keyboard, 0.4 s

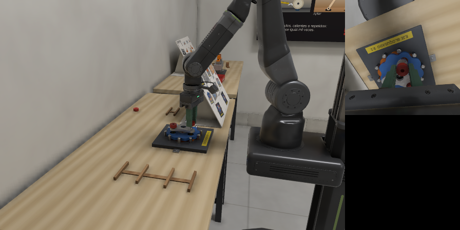R 71 408 1002, 0 100 0, -50 0 -87, 26. Base. Camera 494, 0 35 94, 100 0 0

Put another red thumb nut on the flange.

> a1 f5 x10
